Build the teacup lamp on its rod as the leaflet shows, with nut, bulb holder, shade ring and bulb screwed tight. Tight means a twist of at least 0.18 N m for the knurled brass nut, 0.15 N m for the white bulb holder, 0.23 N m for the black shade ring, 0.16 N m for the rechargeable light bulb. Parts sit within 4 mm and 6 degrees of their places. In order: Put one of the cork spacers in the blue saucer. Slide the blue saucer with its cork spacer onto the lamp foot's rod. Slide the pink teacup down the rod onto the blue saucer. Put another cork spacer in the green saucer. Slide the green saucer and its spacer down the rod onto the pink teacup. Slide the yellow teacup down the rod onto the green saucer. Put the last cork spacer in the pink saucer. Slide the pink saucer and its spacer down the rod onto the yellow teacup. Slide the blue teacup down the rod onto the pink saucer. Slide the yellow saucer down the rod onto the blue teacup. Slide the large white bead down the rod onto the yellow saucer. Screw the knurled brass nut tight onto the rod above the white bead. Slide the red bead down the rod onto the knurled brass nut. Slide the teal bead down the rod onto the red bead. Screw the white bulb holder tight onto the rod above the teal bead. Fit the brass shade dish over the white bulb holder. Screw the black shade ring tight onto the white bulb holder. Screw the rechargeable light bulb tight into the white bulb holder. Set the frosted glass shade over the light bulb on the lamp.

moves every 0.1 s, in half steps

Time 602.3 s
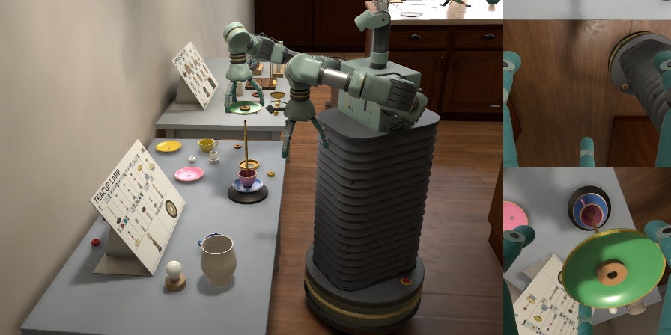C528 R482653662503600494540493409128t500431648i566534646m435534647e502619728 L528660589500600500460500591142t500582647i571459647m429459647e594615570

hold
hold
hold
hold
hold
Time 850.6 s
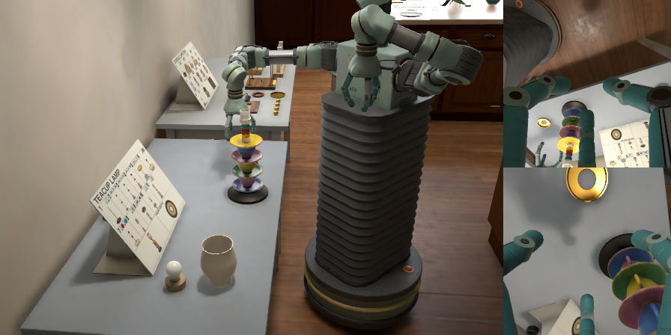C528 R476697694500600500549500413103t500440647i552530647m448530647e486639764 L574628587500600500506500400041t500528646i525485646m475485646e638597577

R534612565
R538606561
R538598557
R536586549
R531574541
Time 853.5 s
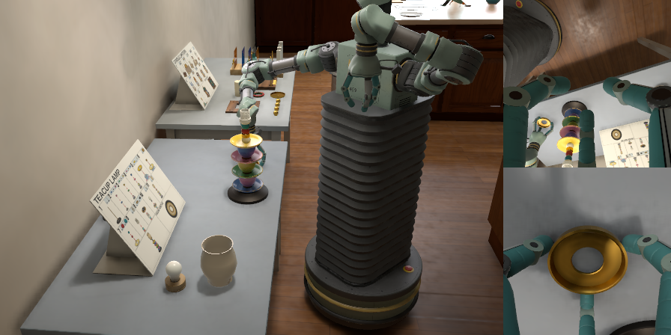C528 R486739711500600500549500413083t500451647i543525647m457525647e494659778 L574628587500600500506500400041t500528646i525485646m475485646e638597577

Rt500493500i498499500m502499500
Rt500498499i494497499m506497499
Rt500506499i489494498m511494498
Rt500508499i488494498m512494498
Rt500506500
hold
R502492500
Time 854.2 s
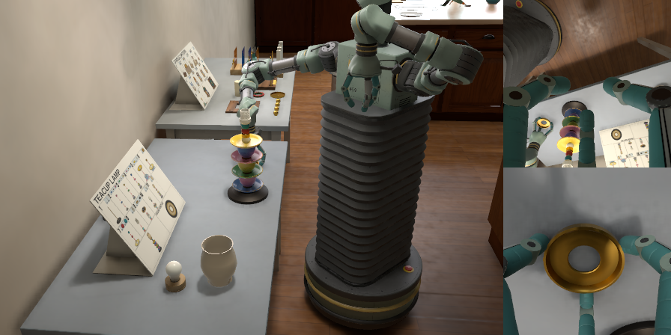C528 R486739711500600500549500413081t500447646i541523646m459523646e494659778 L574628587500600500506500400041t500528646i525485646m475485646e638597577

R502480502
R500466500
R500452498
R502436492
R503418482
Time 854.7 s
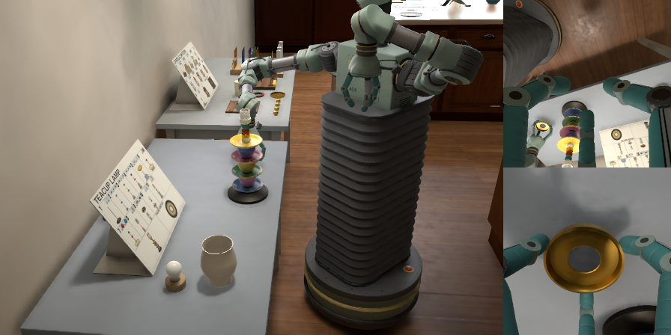C528 R486731710500600500549500413081t500447647i541523646m459523646e493656778 L574628587500600500506500400041t500528646i525485646m475485646e638597577

R501400470
R501384460
R501376454e475442457
R502372450e474438451
R502370450e476438445
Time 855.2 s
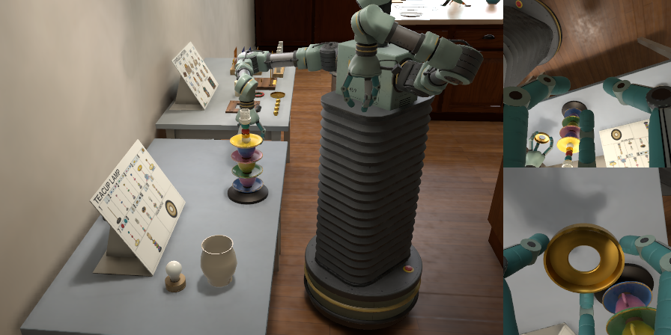C528 R486707701500600500549500413081t500447647i541523646m459523646e489646772 L574628587500600500506500400041t500528646i525485646m475485646e638597577

R502370450
R502370450500498500500
R502370450
R500370450
R502372450
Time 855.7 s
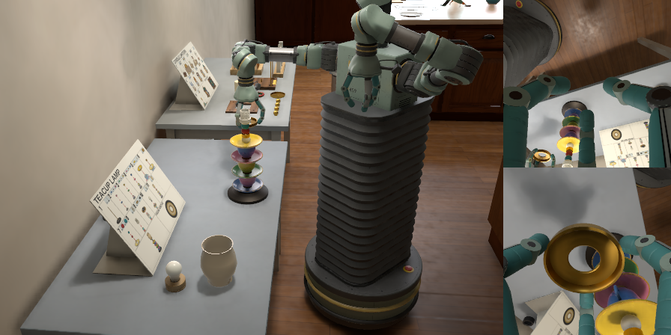C528 R486679690500600500550500413081t500447647i541523646m459523646e486632761 L574628587500600500506500400041t500528646i525485646m475485646e638597577

R502372450
R502370450
R502370450
R500370450
R502388440
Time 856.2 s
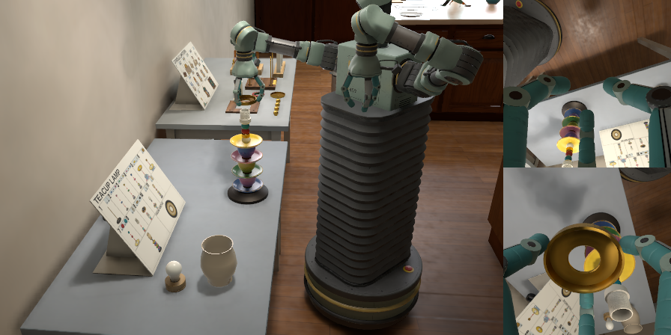C528 R486655680500600500550500413081t500447647i541523646m459523646e487614748 L574628587500600500506500400041t500528646i525485646m475485646e638597577

R502414422
R503450408
R501482402
R501502412
R500514426
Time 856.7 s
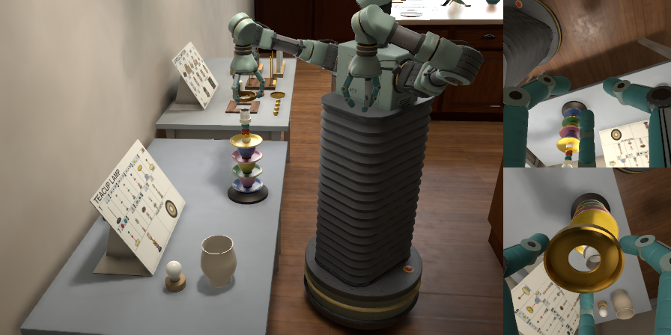C528 R485645660500600500550500413081t500447647i541523646m459523646e491605729 L574629587500600500506500400041t500528646i525485646m475485646e638597577

R500518444
R501522460
R501520476
R502512490
R502504498
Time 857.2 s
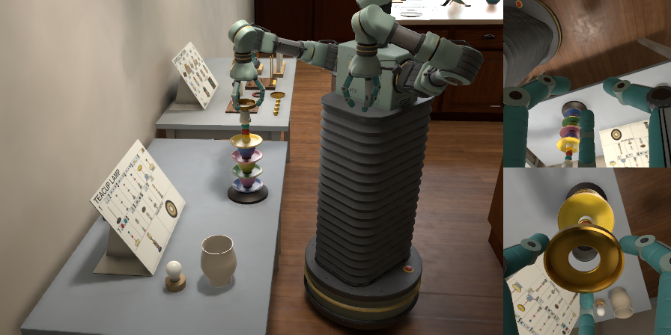C528 R485649652500600500550500413081t500447647i541523646m459523646e492608720 L574628587500600500506500400041t500528646i525485646m475485646e638597577

hold
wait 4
R500498506
hold
hold
R502498504
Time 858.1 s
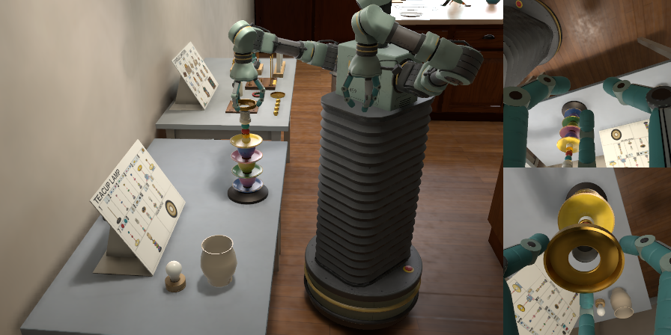C528 R485649652500600500550500413081t500447647i541523646m459523646e492608721 L574628587500600500506500400041t500528646i525485646m475485646e638597577

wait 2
R502508504
R502518504
R502524504
R500524502
R500524502
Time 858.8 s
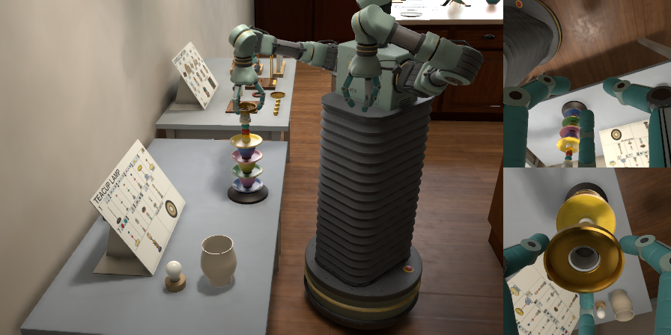C528 R485653652500600500550500413081t500447647i541523646m459523646e491611721 L574628587500600500506500400041t500528646i525485646m475485646e638597577

R502526502
R502526504
R502524504
R502520502
R502512502
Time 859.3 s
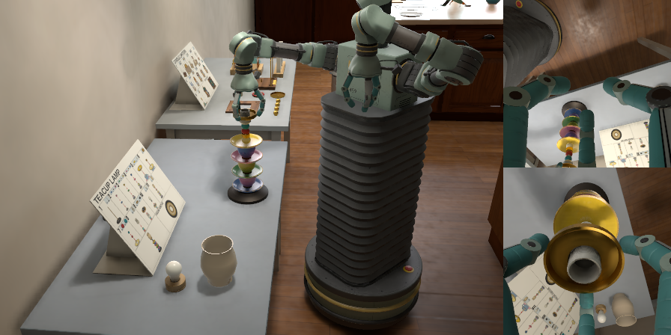C528 R485659652500600500550500413081t500447647i541523646m459523646e490615722 L574628587500600500506500400041t500528646i525485646m475485646e638597577

hold
R502502502t500504500i492497500m507496500
Rt500501500i497499500m503499500
Rt500499500i501500500m499500500
Rt500498500i502501500m498501500
Rt500497500i503502500m497502500
Rt500496500i504502500m497502500
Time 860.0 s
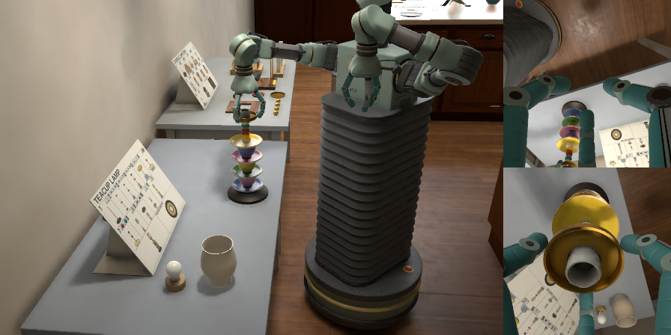C528 R485660652500600500550500413086t500445647i543524646m457524646e489616721 L574628587500600500506500400041t500528646i525485646m475485646e638597577

Rt500495500i508505500m493505500
R500498504t500498500
hold
hold
Ri500501500
R502498502
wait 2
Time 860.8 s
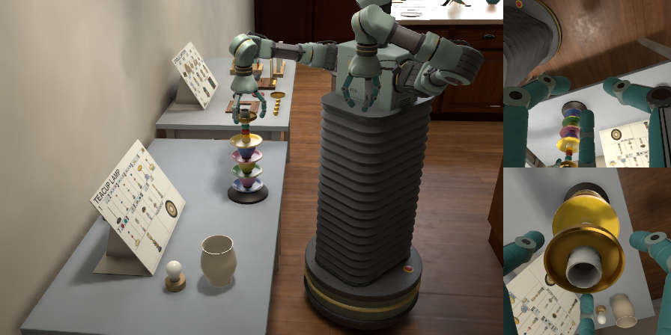C528 R485660652500600500550500413100t500442647i550529646m450528646e489616722 L574628587500600500506500400041t500528646i525485646m475485646e638597577

R502474502
R500450506
R496428516500492500500
R491426534500484500500
R482436561500470500500
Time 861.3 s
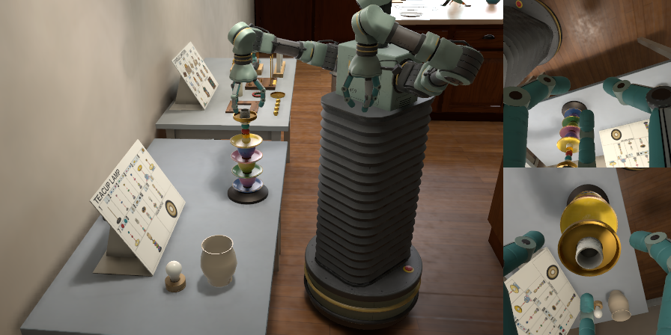C528 R484649655500600500555500416100t500442647i550529646m450528646e491609723 L574628587500600500506500400041t500528646i525485646m475485646e638597577

R471452587500456502500
R460470617500442502500
R452486638500430502500
R449502650500424500500
R449510654500420500500
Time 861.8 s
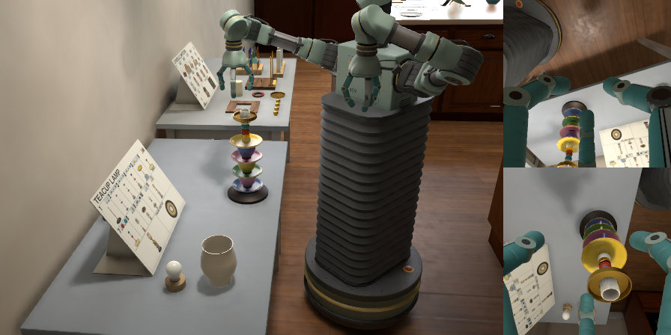C528 R475645681499600499586501450100t500442647i550529646m450529646e490604746 L574628587500600500506500400041t500528646i525485646m475485646e638597577

R449516654500420502500
R449516654500418502500
R449516654502418502500
R449516654502418502500
R449516654502418504500
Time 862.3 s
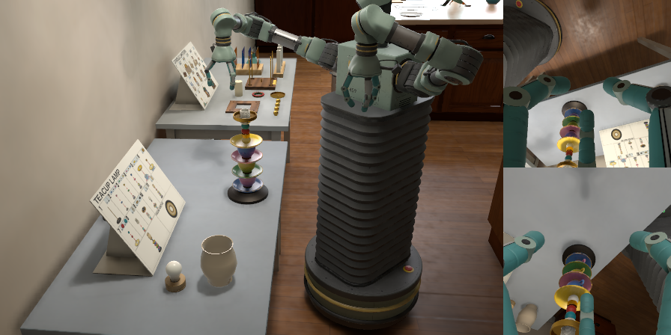C528 R463649714498600498600502508100t500442647i550529646m450529646e494607774 L574628587500600500506500400041t500528646i525485646m475485646e638597577

R449518654502420504500
R451518654502420504500
R451516654504418504500
R451516652504418504500
R449516652504418504500
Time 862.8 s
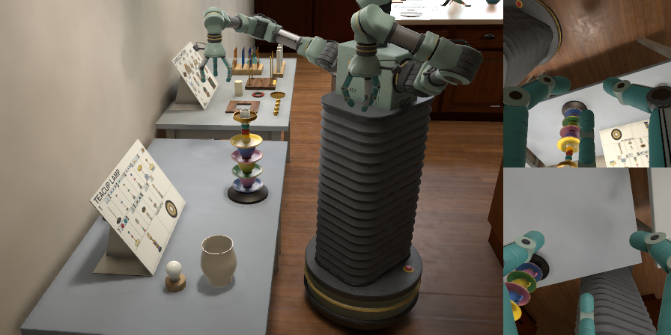C528 R452653747497600498578504562100t500442647i550529646m450529646e502613794 L574628588500600500506500400041t500528646i525485646m475485646e638597577

R449516652504418502500
R451516650504420504500
R454514641504424504500
R458512631504428504500
R464510615504438504500
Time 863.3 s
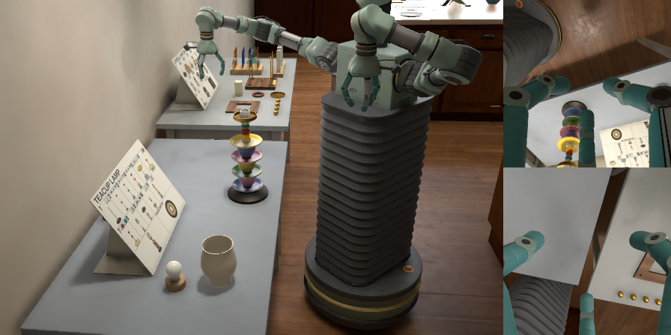C528 R441657778497600497533504594100t500442647i550529646m450529646e507617803 L574628588500600500506500400041t500528646i525485646m475485646e638597577

R469508599504446504500
R475506583502454504500e492500494
R478504571502462502500e490502488
R487500546502474502500
hold
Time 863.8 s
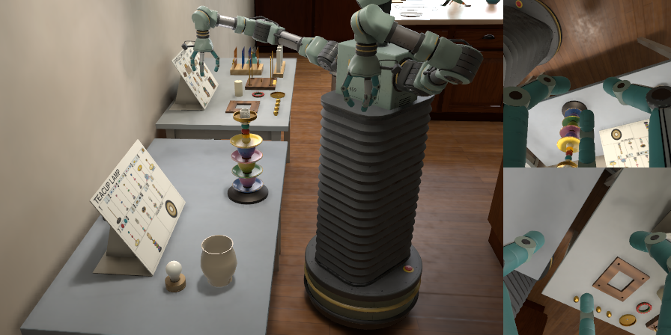C528 R435659793496600497504503600100t500442647i550529646m450529646e506618802 L574628588500600500506500400041t500528646i525485646m475485646e638597577

hold
R504496502
R504496500
hold
B501499503
B506497512
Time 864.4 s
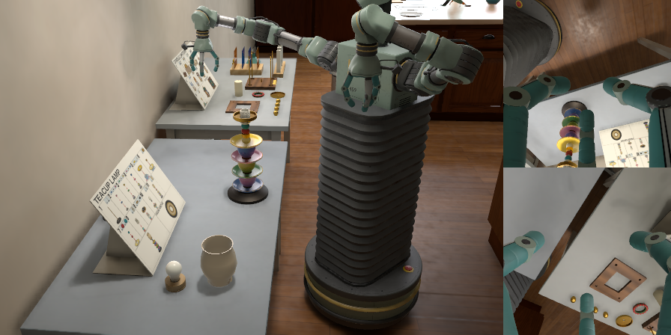C528 R434659792495600497503503600100t500442647i550529646m450529646e505618802 L574628587500600500507500400041t500528646i525485646m475485646e638597577

B512495525
B518492538
B523490550
B528488560
B532487567
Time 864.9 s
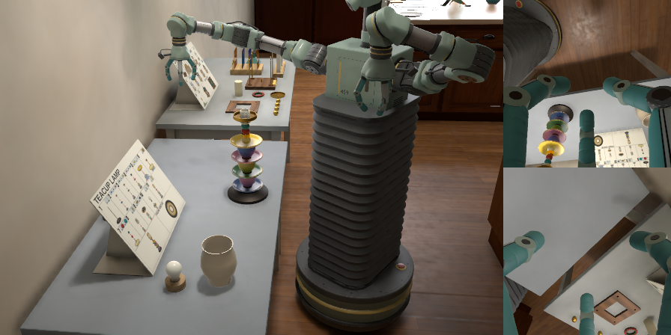C528 R410659755496600497485503599100t500442647i550529646m450529646e482618780 L583628578500600500524500403041t500528646i525485646m475485646e647597578

B535486573
B536485576
B536485577
B536486575
B534487570
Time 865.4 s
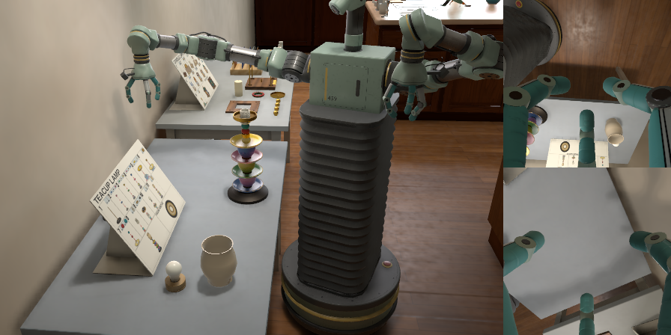C528 R386659689497600496459503591100t500442647i550529646m450529646e448618733 L602628566500600500550500413041t500528646i525485646m475485646e663597584

B530488563
B525489555
B521491544
B515493531
B508496518
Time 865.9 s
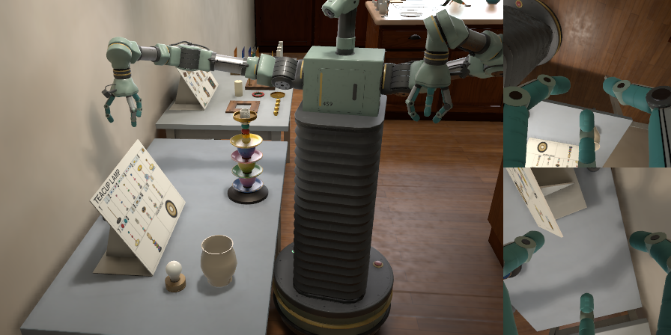C528 R381659647498600496444502583100t500442647i550529646m450529646e433618697 L614628562500600500564500423041t500528646i525485646m475485646e673597591

hold
hold
hold
hold
hold
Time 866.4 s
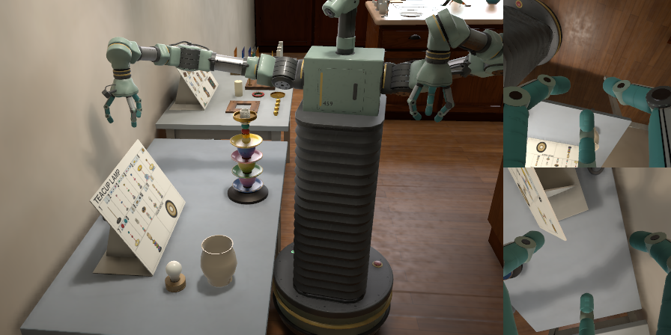C528 R381659646498600495444503583100t500442647i550529646m450529646e433618695 L615628563500600500564500423041t500528646i525485646m475485646e673597592

hold
hold
hold
hold
hold
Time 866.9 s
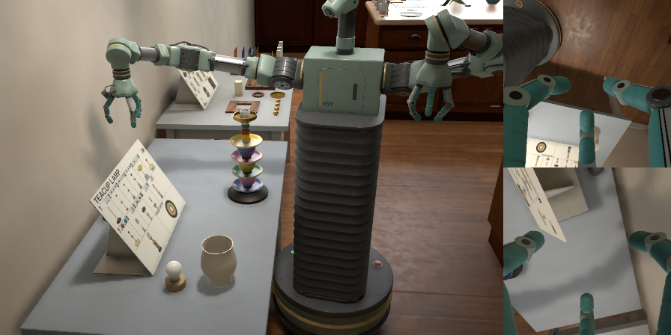C528 R381659646498600495444503583100t500442647i550529646m450529646e433618695 L615628562500600500564500423041t500528646i525485646m475485646e673597591

hold
hold
Rt500503501i499500501m501500501
Rt500522505i493497504m507496504
Rt500545505i481492508m518490508
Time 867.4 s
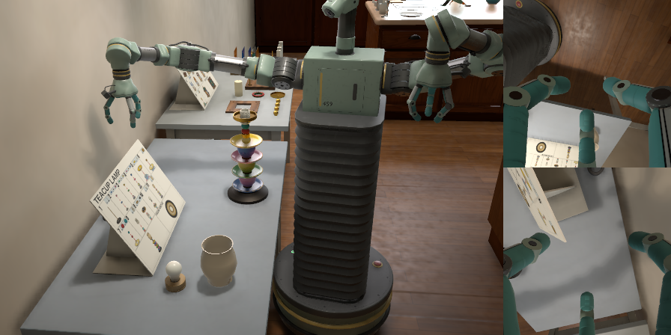C528 R381659646498600495444503583088t500454650i547528649m453527649e433618695 L615628562500600500564500423041t500528646i525485646m475485646e673597591

Rt500564496i471487508m526484508
Rt500571478i470486505m528483505
Rt500549479
Rt500524486
Rm507496499
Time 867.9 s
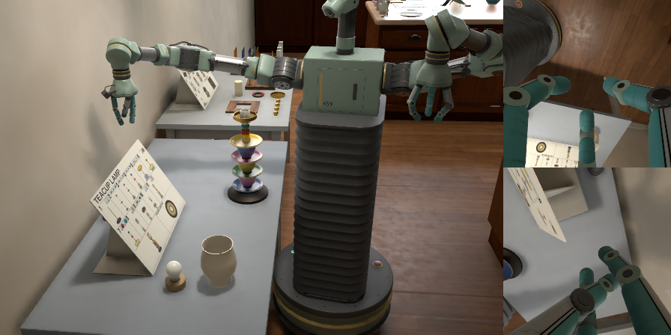C528 R381659646498600495444503583032t500531633i516514656m482510656e433618695 L615628562500600500564500423041t500528646i525485646m475485646e673597591

Rt500504497i496498500
R503496502500506500500i497499500
R504496505500520500500
R504496505499538497500
R503496507499554497500
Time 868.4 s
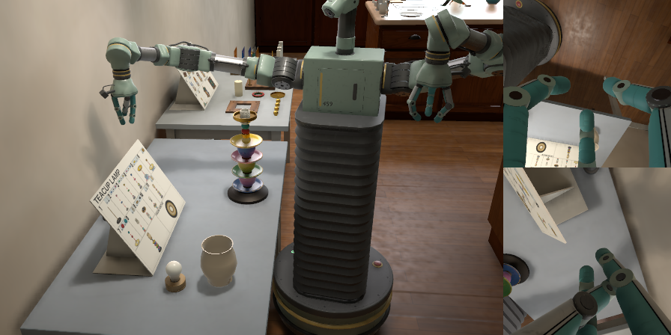C528 R381659646498600496456503590030t500534630i513513656m485508655e433618695 L615628562500600500564500423041t500528646i525485646m475485646e673597591

R503496507499570497500
R502496508499586497500
R503498509501598496500
R500498510501604496500
R500498510501608496500
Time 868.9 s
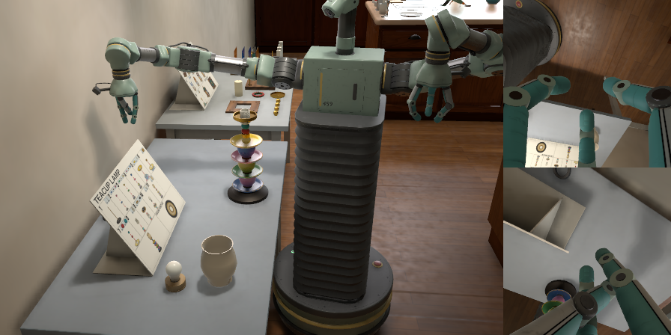C528 R381659648499600497521503598030t500534630i513513656m485508655e433619695 L615628562500600500564500423041t500528646i525485646m475485646e673597591

R500498510501608496500
R500498510499608497500
R502498511501610498500
R502498511501610498500
R499500512502610497500
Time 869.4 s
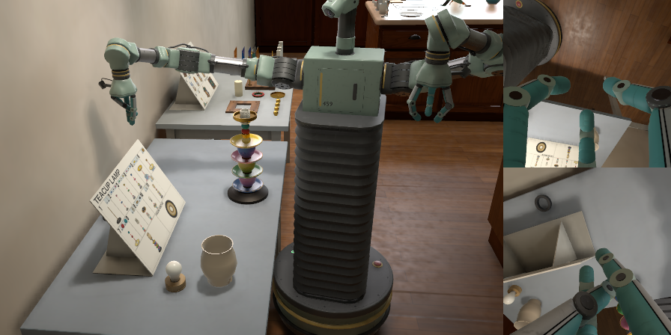C528 R380660650499600498585502553030t500534630i513513656m485508655e432620695 L615628562500600500564500423041t500528646i525485646m475485646e673597591

R499500512501610498500
R498500511501610498500
R496502512501610498500
R496504512501610498500
R495506514500608500500
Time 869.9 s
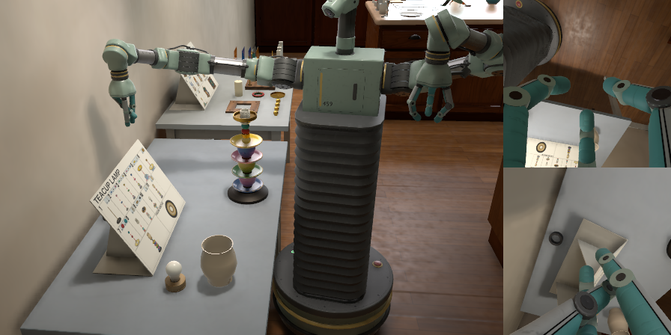C528 R379661652500600500597500474030t500534630i513513656m485508655e432622694 L615628562500600500564500423041t500528646i525485646m475485646e673597591

R493512517500608500500
R488516521500610500500
R482522522500610500500
R480528522500610500500
R480538522500610500500
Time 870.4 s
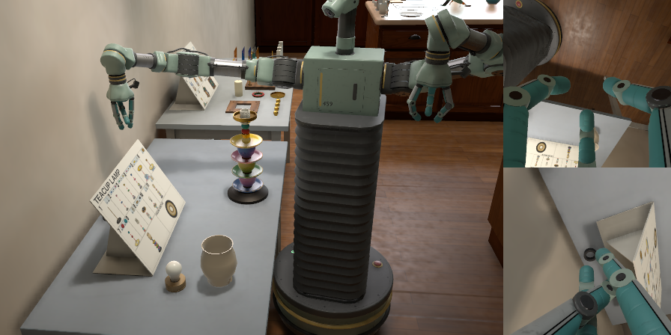C528 R375666656500600500548500412030t500534630i513513656m485508655e432624694 L615628562500600500564500423041t500528646i525485646m475485646e673597591

R480550522497608501500
R481570516494602501500
R483590510492588502500
R488608499491566503500
R493618493488548504500
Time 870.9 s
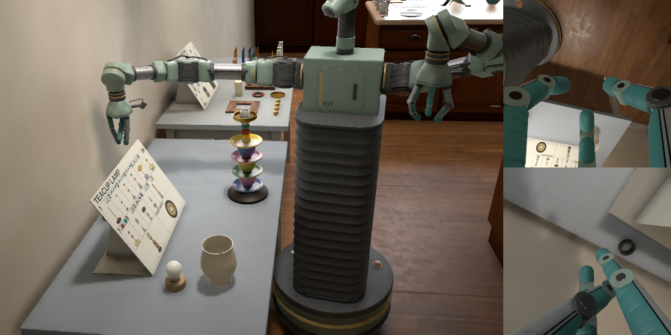C528 R371682658499600497488497401030t500534630i513513656m485508655e432631696 L615628562500600500564500423041t500528646i525485646m475485646e673597591

R497622486486536503500
R499622484483530503500
R497620476477526506500
R497616466469522510500
R496608449455514515500
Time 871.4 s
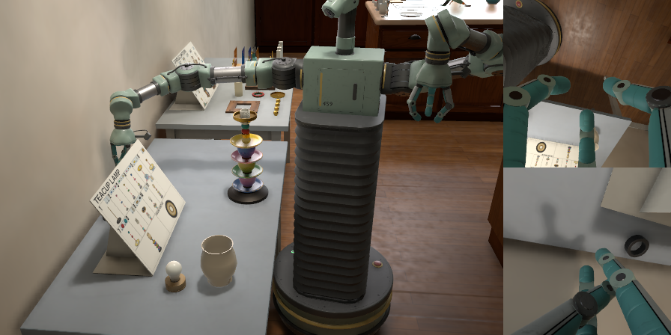C528 R369711652493598482466481408030t500534630i513513656m485508655e432638699 L615628562500600500564500423041t500528646i525485646m475485646e673597591

R497596434446508519500
R496578424442504521500
R496562422442502524500
R497548420445500523500
R496538422451500522500
